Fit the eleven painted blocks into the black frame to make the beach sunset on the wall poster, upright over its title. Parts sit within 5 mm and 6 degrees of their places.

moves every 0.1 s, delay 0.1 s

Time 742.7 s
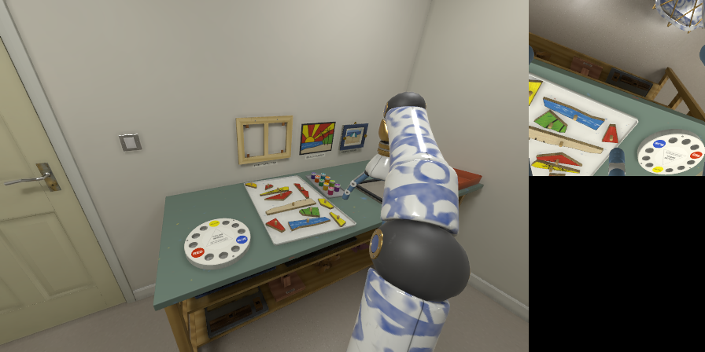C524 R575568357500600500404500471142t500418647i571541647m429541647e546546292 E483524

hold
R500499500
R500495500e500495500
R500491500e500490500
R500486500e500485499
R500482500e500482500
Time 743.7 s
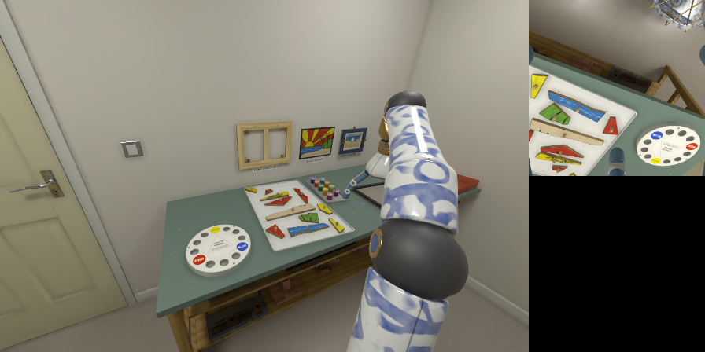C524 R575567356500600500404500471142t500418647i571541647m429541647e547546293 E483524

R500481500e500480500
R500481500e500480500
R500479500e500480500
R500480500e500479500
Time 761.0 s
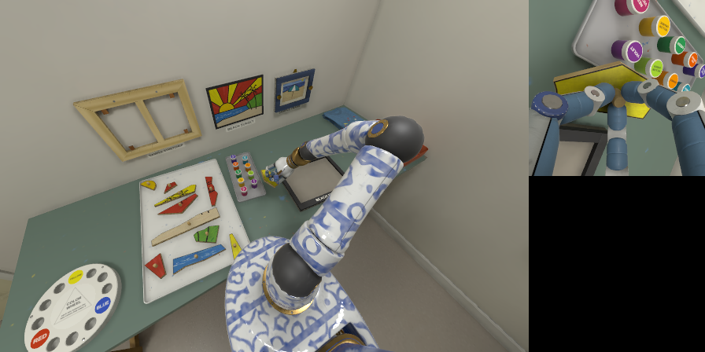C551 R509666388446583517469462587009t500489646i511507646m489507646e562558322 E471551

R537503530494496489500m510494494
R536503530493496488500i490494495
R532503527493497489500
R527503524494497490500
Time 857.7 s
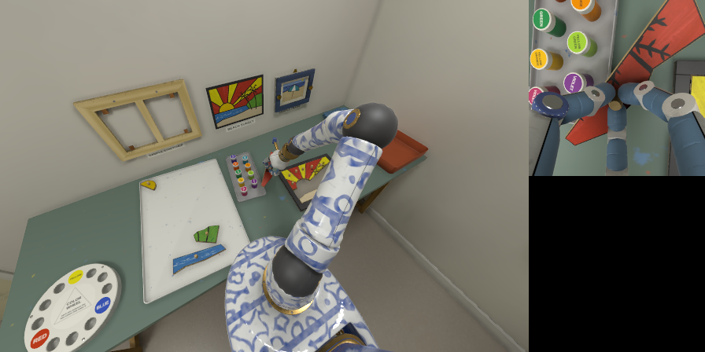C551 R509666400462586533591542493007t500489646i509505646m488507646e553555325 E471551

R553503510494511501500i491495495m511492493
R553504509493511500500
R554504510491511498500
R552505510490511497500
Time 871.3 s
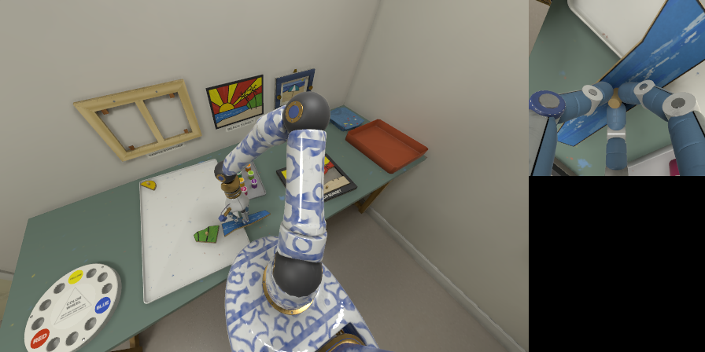C551 R480673336517596480444526578008t500487646i509505646m489506646e521553335 E471551

R546500531e529498493
R546500530502499499500e527500493
R545500530
R545499531501499500500
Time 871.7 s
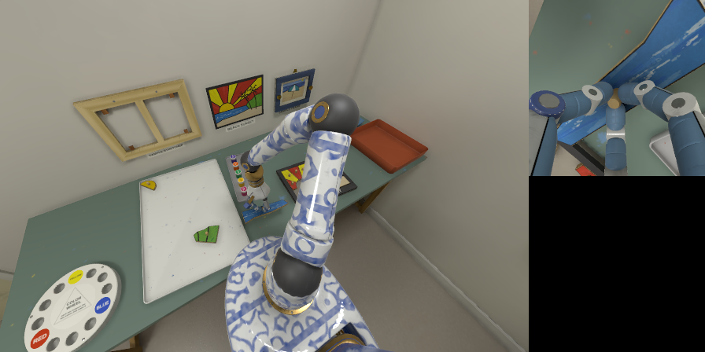C551 R500674350517597482443525578008t500487646i509505646m488505646e534553332 E471551

R546500531501498500500
R545500530502498499500e523506496
R545500530502499499500
R546500530i492496495
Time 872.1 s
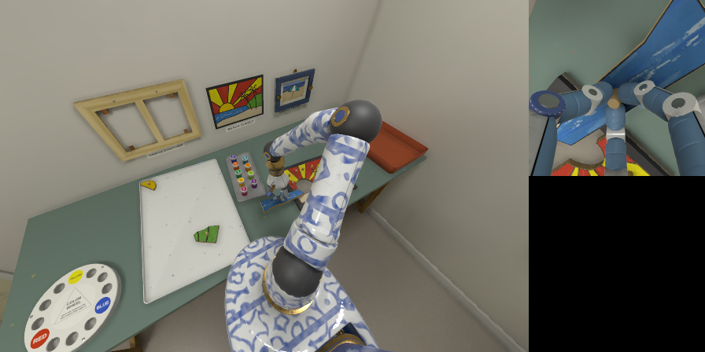C551 R520674363517597483441524577008t500487646i509505646m488505646e545555330 E471551

R546500531502499500500
R545500530e520512499
R545500531502499499500e520515501
R544501530
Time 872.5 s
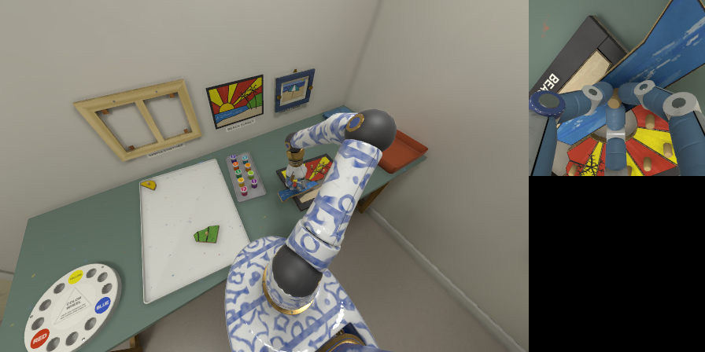C551 R540674376516597484440522577008t500487646i509505645m488505646e555559329 E471551

R539503527501499500500
R533507522501499500500
R522514515
R510518508
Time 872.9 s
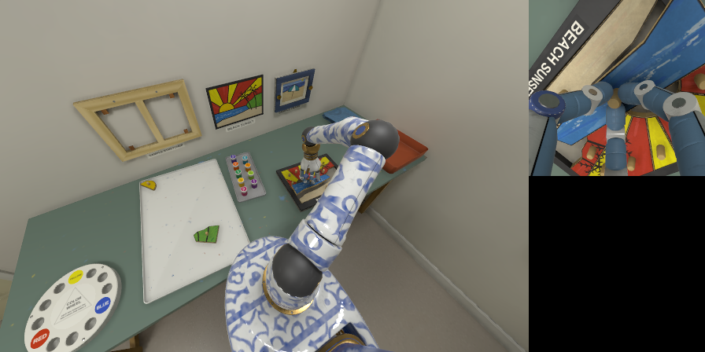C551 R557676387516598485439522576008t500487646i509505645m488505646e561567331 E471551

R502515504
R500510501
R500504500501499500500
hold
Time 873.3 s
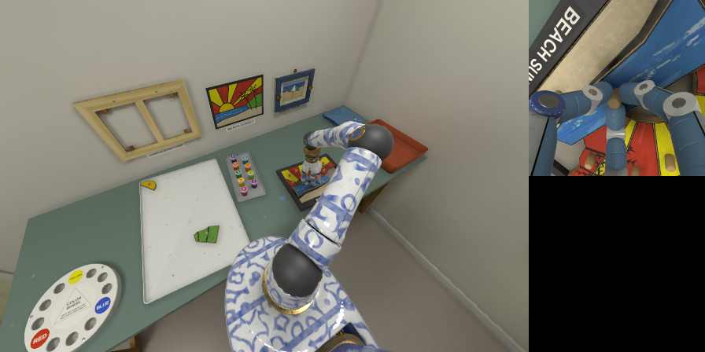C551 R558682388517598486439521576008t500487646i509505645m488505646e562572334 E471551

hold
hold
R499500500500499499500i492496496m511493494
R500501500500498499500
R500502500500498500500
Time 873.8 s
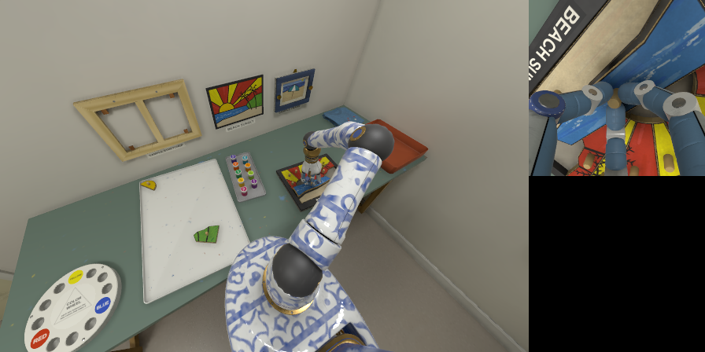C551 R558682388517598487438521576008t500487646i509505645m488505646e562572334 E471551

R500502500499498500500
Re502503500
hold
hold
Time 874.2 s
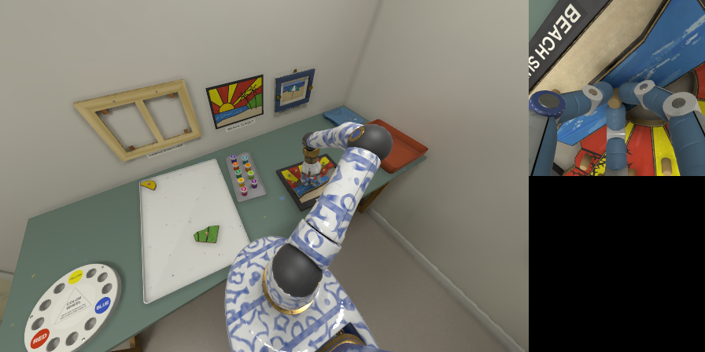C551 R558683388518597486436522574008t500487646i509505646m489506646e562572334 E471551

hold
hold
Rt499508496m512493493
R500501499501501500500
hold
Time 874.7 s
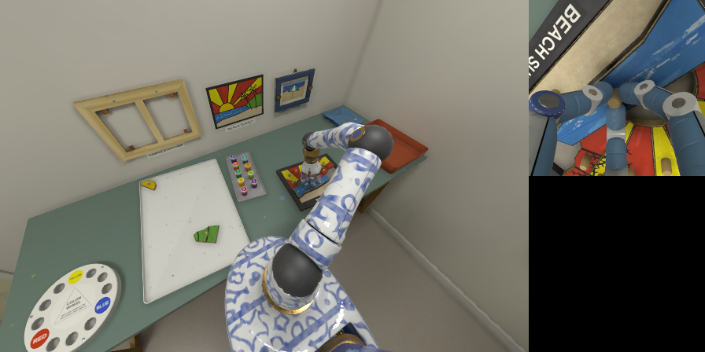C551 R558683388518597486436522574008t500487646i509505646m489506646e562572334 E471551

hold
R501502500
R501504500
R500504500
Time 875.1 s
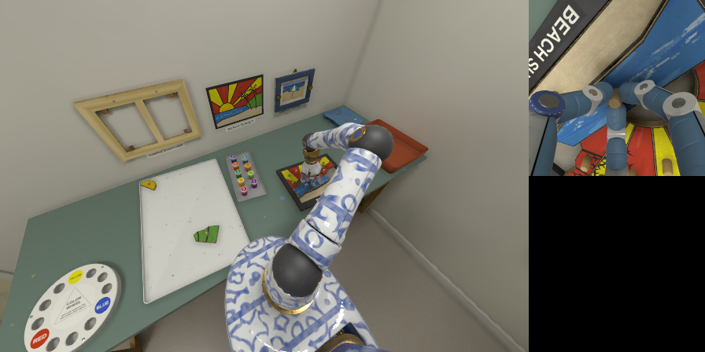C551 R558684388518598487437522575008t500488646i509505646m489506646e563572334 E471551

R499504500
R499505500
R500505499
R500503498500501500500
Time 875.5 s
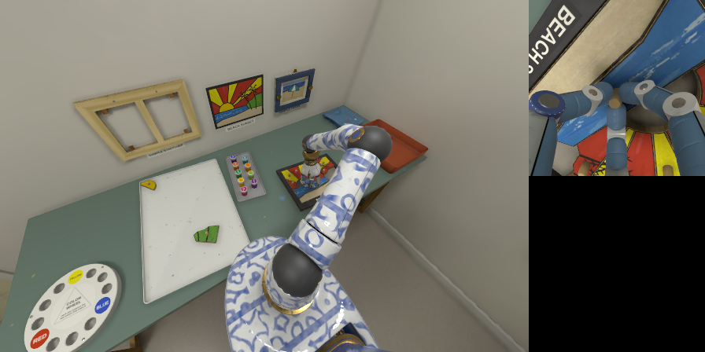C551 R558686388518598487437522575008t500488646i509505646m489506646e563574335 E471551

R500502497
R499502498
hold
hold
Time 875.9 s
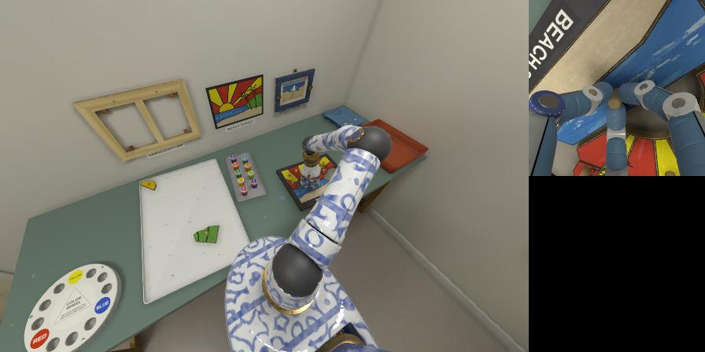C551 R558687387518598487438522575008t500488646i509505646m489506646e563574335 E471551

Rt499506497i495497497m509495495
R499500499t500502499i498499499m503498498
Rt500499500i501500500m499500500
R500499499t500499500i501501500m499500500
Rt500498500i502501500m499501500
R500497500t500498500i503501500m499501500
R500488500t500494500i507504500m496503499
R499479500t500489500i511507500m490506499
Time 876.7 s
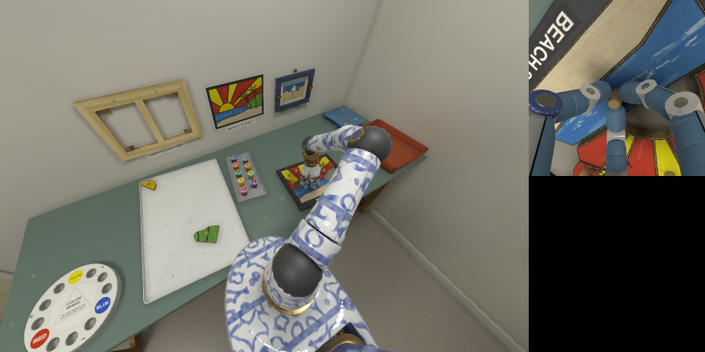C551 R558687387518598487438522575013t500485646i511506646m486507647e563574335 E471551

R497474498501501500500t500489500i512507501m490506500
R493475497503502500500m493505501e498482488
R483482492506505499500t500496501e494479487
R472491488510507498500t500498500
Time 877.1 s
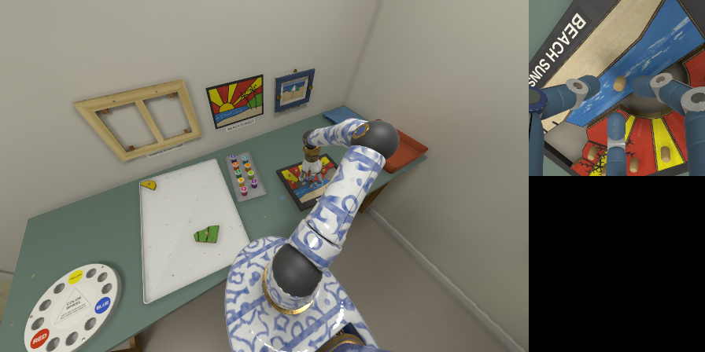C551 R557677387518598489439520576036t500474646i522513646m477513646e562566330 E471551

R464497485513509498500i501501500
R460499483514510498500
R459499482515510499500e467474493
R459500482515510499500e465478494
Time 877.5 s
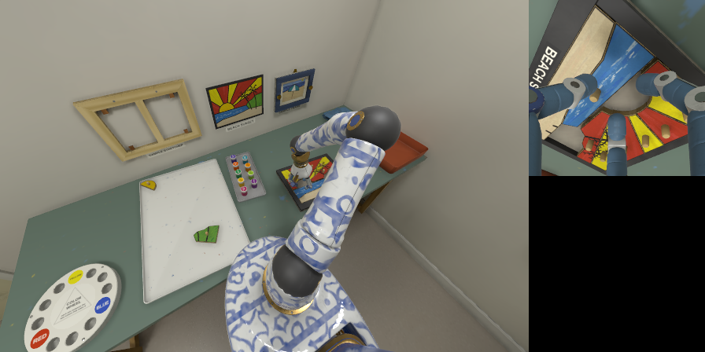C551 R542674381521598505450507586040t500472646i524514647m476514647e551554326 E471551

R459500481514511500500
R458500481512511501500
R459500481512511501500
R459501481511510501500e470496503
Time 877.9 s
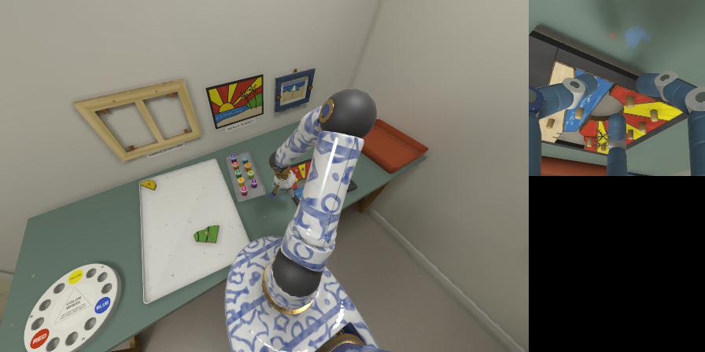C551 R524674373524595522463487592040t500472646i524514647m476514647e535546324 E471551

R460500480510510501500e475500506
R460500480509511501500e475502508
R459500481508511502500
R460501481506510503500
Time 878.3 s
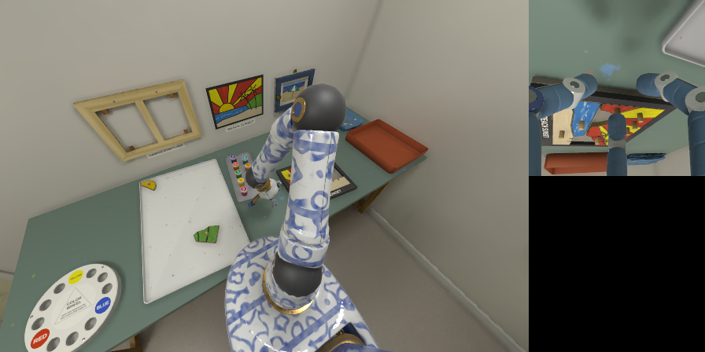C551 R507674365527590534477472593040t500472646i524514647m476514647e522545326 E471551

R461500480505510503500
R460500479504510503500
R460500479502511503500
R460500479500511503500e478510507
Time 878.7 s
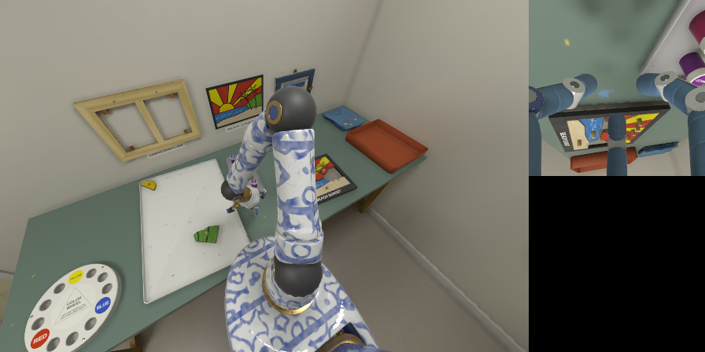C551 R489674357529588538493463593040t500472646i524514647m476514647e510548329 E471551

R460500480499510503500e480511507
R461500479498510504500e479510505
R461500479497510504500e479510505
R460499479496511503500e480512505
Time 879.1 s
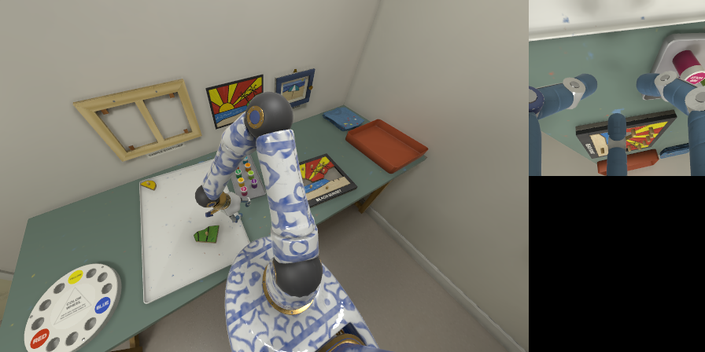C551 R472674347530590532509464593040t500472646i524514647m476514647e500552331 E471551

R461500478494511503500e481514506
R461500477493511503500e482514506
R461500478493510503500e481515506
R462501479492510503500e481517506
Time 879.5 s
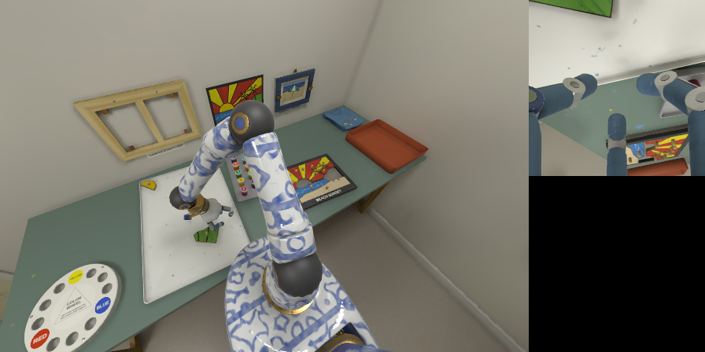C551 R454674337531593520526471592040t500472646i524514647m476514647e491558334 E471551

R465506481492510502500e481520507
R471512484493508501500e481522507
R481516490496505501500e486519506
R491516495498502501500
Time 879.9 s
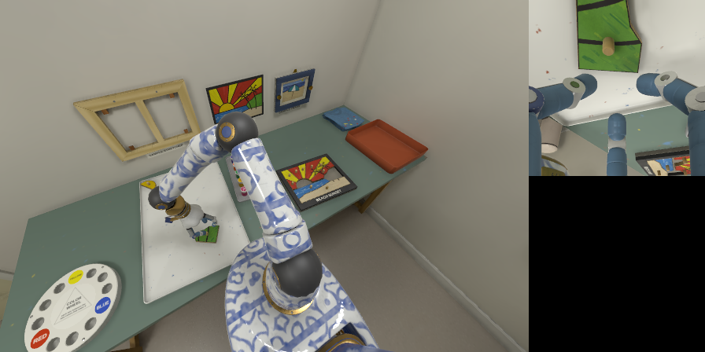C551 R439677328531595505540482590040t500472646i524514647m476514647e482566336 E471551

R497512498499501501500
R499508500
hold
R500501500
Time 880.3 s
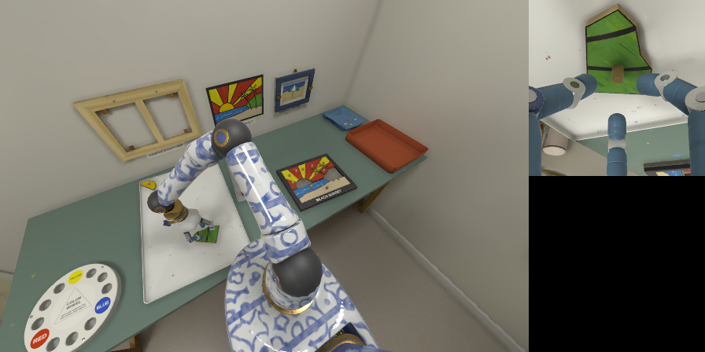C551 R437683327530595503542484589040t500472646i524514647m476514647e479571338 E471551

hold
hold
R501503500t500502500i498499500m502498500
R501506500t500504500i496497500m504497500
R500510500
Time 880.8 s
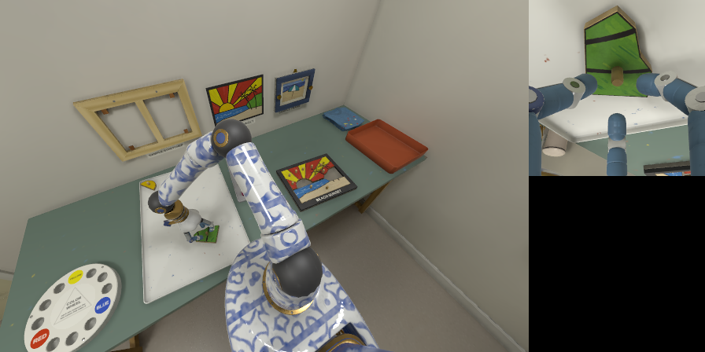C551 R437683327530595503542484589039t500472646i524514647m476514647e479571338 E471551

R500513500t500504500i496497500m505498500
R500512500t500504501i495498500m505498500
R500509499t500504500i495498500m505498500
Rt500504500i495498500m505497500
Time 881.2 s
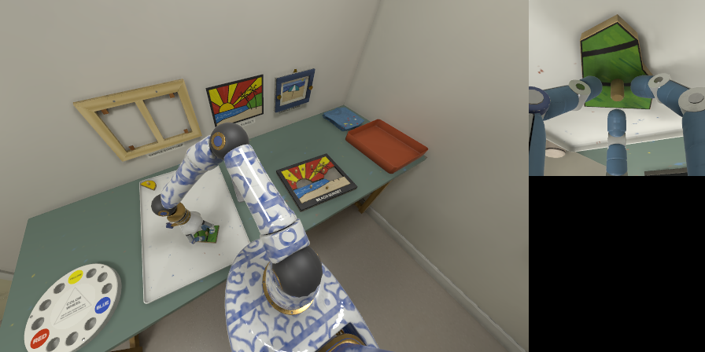C551 R437688327530595503542484589028t500477646i519511647m481511647e477574338 E471551

R501502501t500504500i496497500m505497500
Rt500504501i496497500m505497500
Rt500504501i496497500m505497500
Rt500504501i496497500m505497500
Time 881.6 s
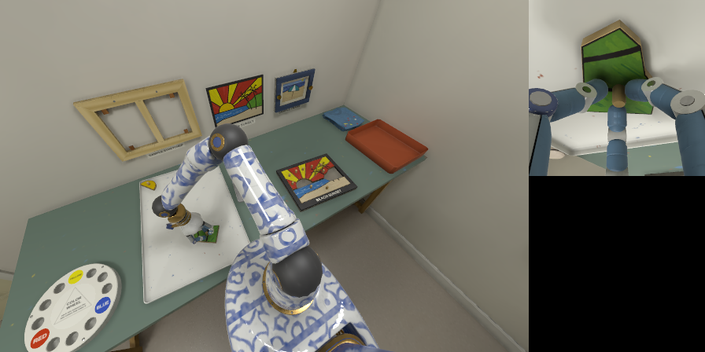C551 R436689327529596503542485589016t500483646i514508647m487508647e476575339 E471551

R501502501t500505500i498499500m501499499
Rt500505500i500500499
Rt500505500m500500499
Rt500501499i496498498m506497497
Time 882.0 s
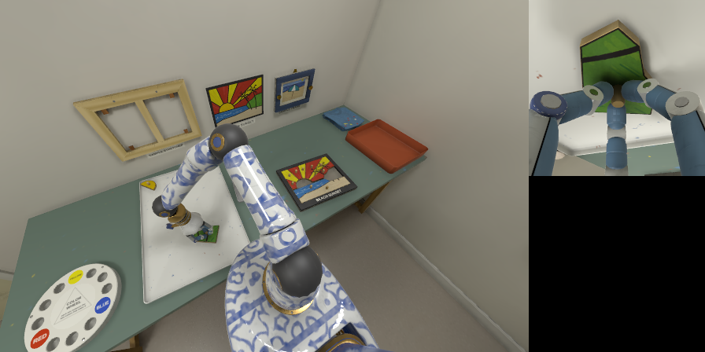C551 R436689327529596503542484589011t500488647i512507647m488507647e476575339 E471551

R501501500t500503498i491494496m511494495
R501499500t500505496i487492493m515492492
R501496500
R500489500t500507496i488494494m514494493e505495501
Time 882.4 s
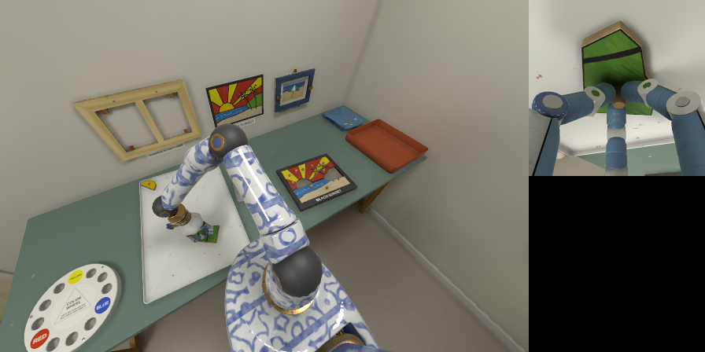C551 R437689326530596503542484589008t500490646i511506646m489506647e476575338 E471551

R500482500t500506497i489496495m511496495e508492500
R500478500t500504498i491497496m509497496
R501477500
R501482500
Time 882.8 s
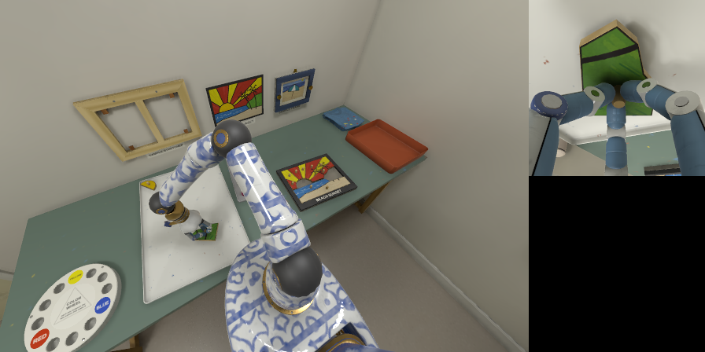C551 R437683327529596503542484589008t500489646i512506646m489505647e479571338 E471551

R500489500i490496495m510496495
R499495500i490497496m510497496
hold
hold
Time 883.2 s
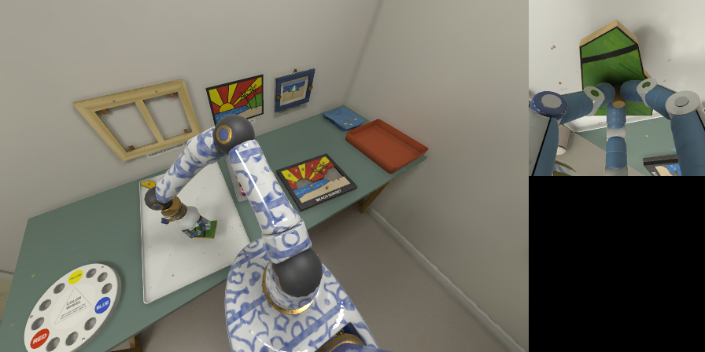C551 R437677327530595503542484589008t500489646i512506646m489505647e481567336 E471551

R504498502
R508496505501499499500
R519491510504498498500
R530488517507498496500e516482495
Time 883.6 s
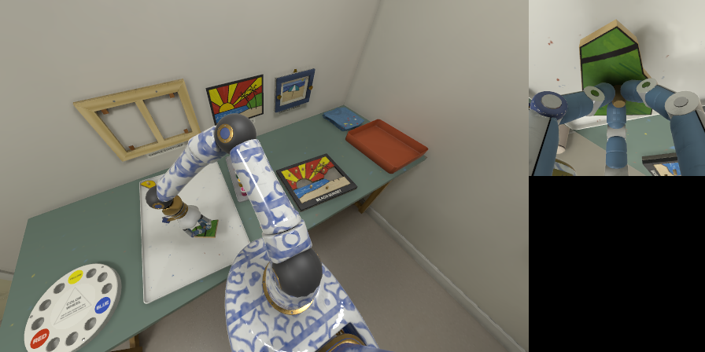C551 R438676328530595504541484590008t500489646i512506647m489506647e482566336 E471551

R540488522508497495500e520481495
R545491525509496494500t500505498i489496495m511497495e521480493
R548493526509496494500i488496494m512496494e520481491
R548495526509496494500t500506497i487495493m513495493e519484492
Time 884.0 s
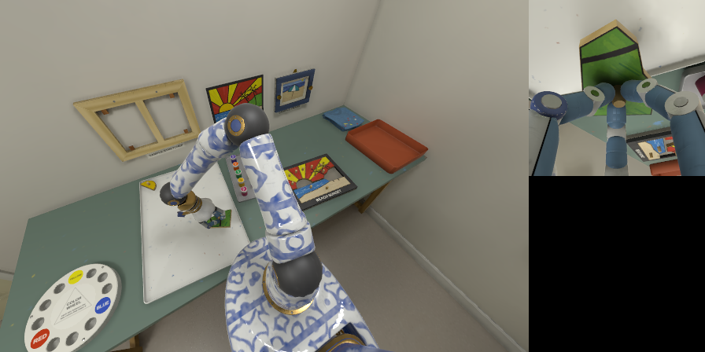C551 R455672337536592516536471589008t500489646i512506647m489506647e491558334 E471551

R548496526509496494500t500507497i486495493e519486493
R548496526508497495500
R548496526507497495500
R548497526506496495500m513495493
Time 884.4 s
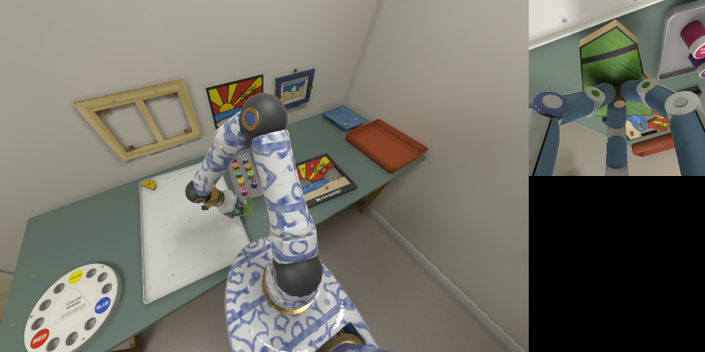C551 R476670349541586529528457586007t500490646i512506647m490506647e500551330 E471551

R547497526505496496500e521492496
R548497526504496497500e524493497
R548498526503496497500e523494496
R548499526502496497500e523495495
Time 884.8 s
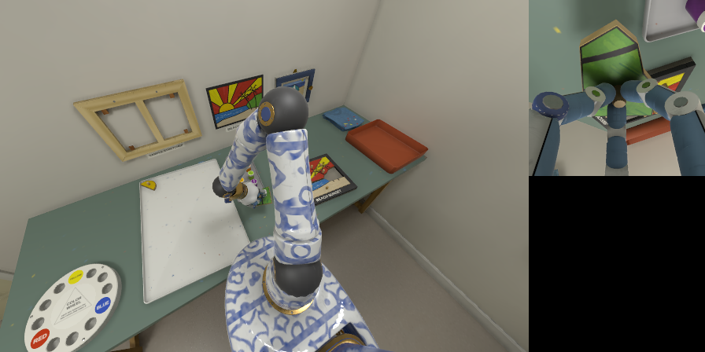C551 R497669360544582538521450584007t500490646i511506647m490506647e509547328 E471551

R548499525501497498500e524496495
R549499526500497499500e525496496
R548500526499496500500e526497496
R548501525498496501500
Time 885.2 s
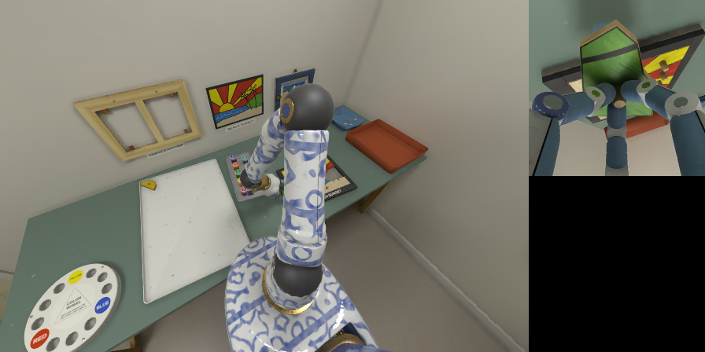C551 R518668372544580541515449584007t500490646i511506647m490506647e520545326 E471551

R548501525497496501500
R548501526496496501500
R548502525495496502500
R549502525495496503500
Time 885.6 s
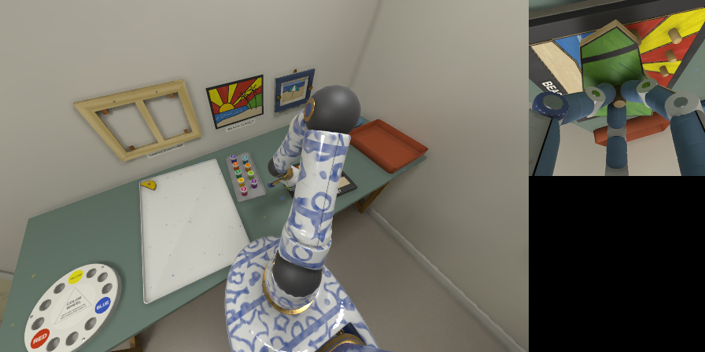C551 R539669383541583539511453588007t500490646i511506647m490506647e531545325 E471551

R549502525494497504500t500506497i486496492m513496493
R548502525493497504500e532514503
R548503526492496505500e542520502
R550503526492495505500t500504498i487497494m512497495e548526502
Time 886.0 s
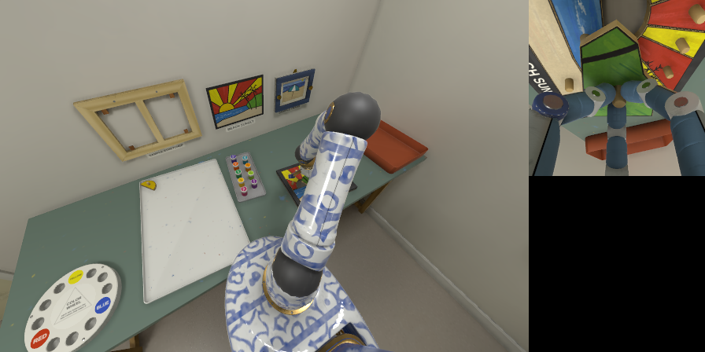C551 R561670394534588532509463593007t500490646i511506646m490506647e542550326 E471551

R550503526492495505500t500503498i489497494m510497495e549533502
R548504524491496505500t500502499i489497495m510497496e545539503
R543507522492496505500i488496494m510497495
R536510519494496505500
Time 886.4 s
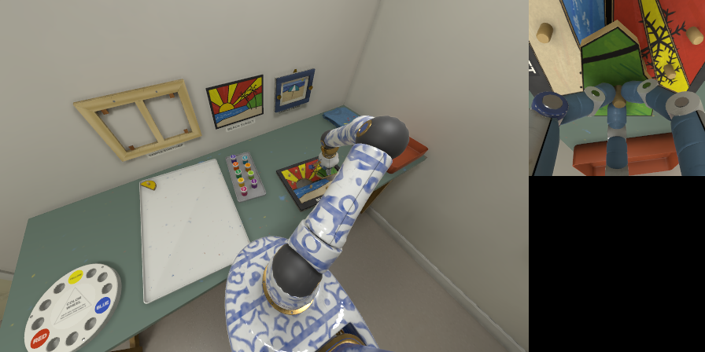C551 R581672404525595520506477597008t500490646i511506646m489506647e563564327 E471551

R524516512496498503500t500504498i487496493m512497494
R513519505498499501500t501505498i485495493m513496494
R504515502t501506497i484495492m514496493
R501509501t501504498i487496493m512496494
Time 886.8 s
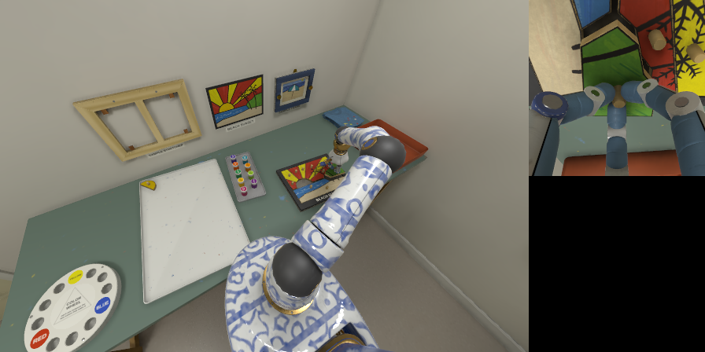C551 R592679410518597514504485599008t500490646i511506646m489506647e571578331 E471551

R500504500t501502499i489497495m510497496
hold
Ri488497494m510497495
hold
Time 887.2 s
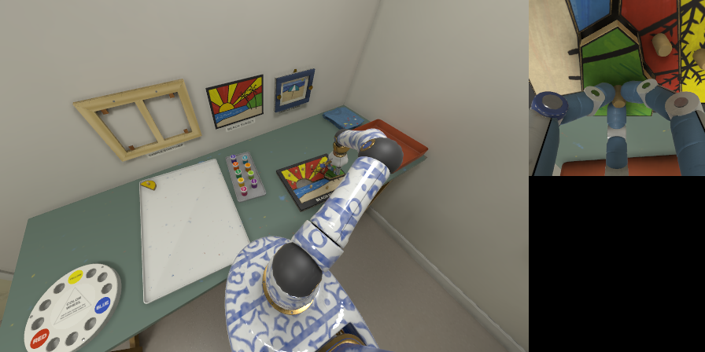C551 R593682410519597514504485599008t500489646i511506647m489506647e571580332 E471551

hold
R500502500i487496493
R500504500499500500500
R500505500
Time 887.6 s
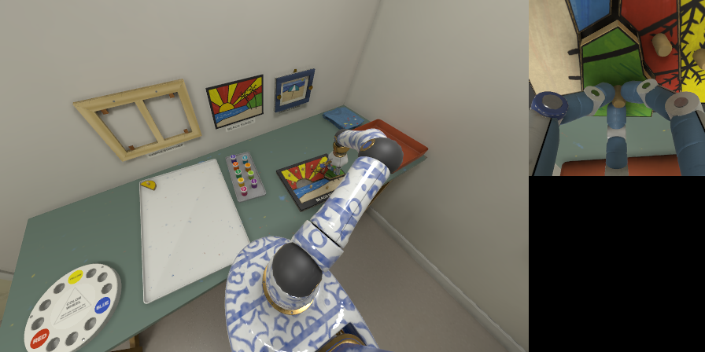C551 R593682410519597514504485599008t500489646i511506646m489506647e571580332 E471551

R500504500i488497494
R500504500m511498495
R500504500
R500505500
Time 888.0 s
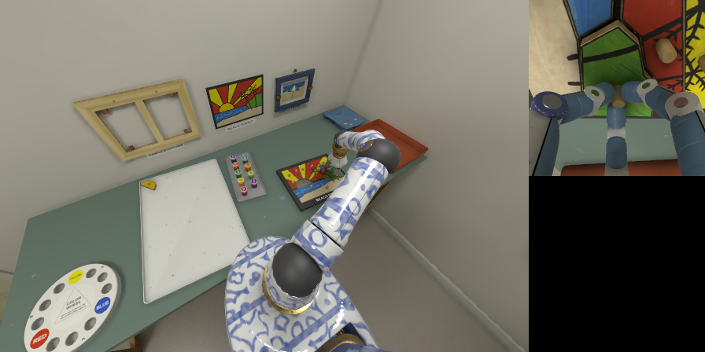C551 R593684410519597513504486599008t500489646i511506646m489506647e571581333 E471551

R500505500
R501504500
R501503499
R500502499
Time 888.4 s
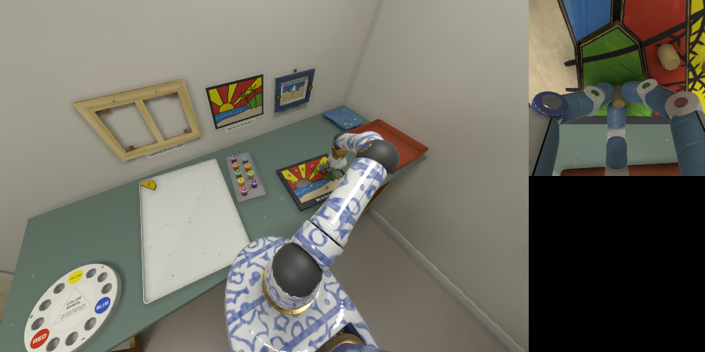C551 R593686410519597513504486599008t500489646i511506646m489506647e571583333 E471551

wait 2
R500500500t500501499i494498497m506499498
R500499500t500499500i500499500m501500500
Ri501500500m499500500
R500499500t500498500i501501500m499501500
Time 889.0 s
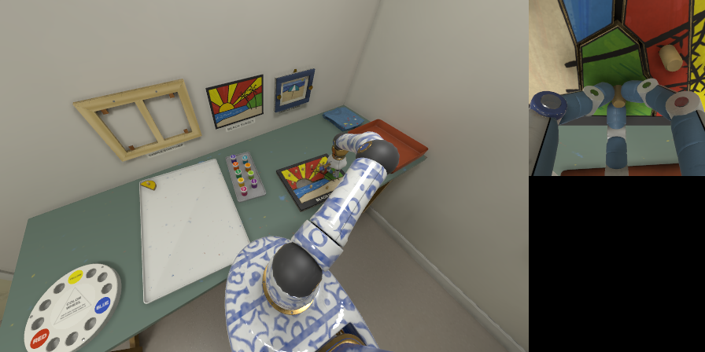C551 R593687410519597513504486599010t500488646i512506647m488506647e571583333 E471551

R500498500t500498500i501502500m498501500
R500496500t500497500i502502500m498502500
R500486500t500491500i507504499m493505499
R500474500t500486500i511507499m489507499
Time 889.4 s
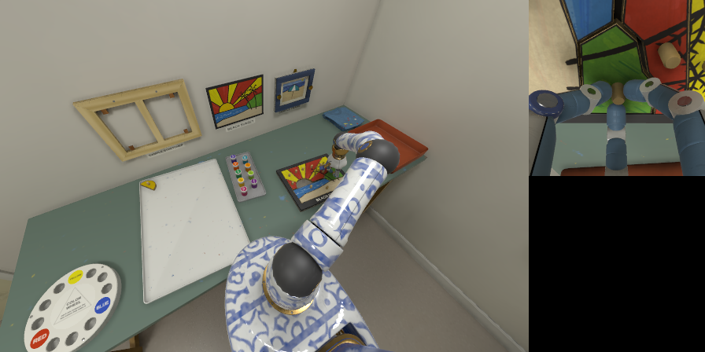C551 R593685410519597513504486599015t500486646i514508647m486507647e571582333 E471551

R500466500i509506500e501484490
R500466500e501485490
R501471500e498487493
R499478500
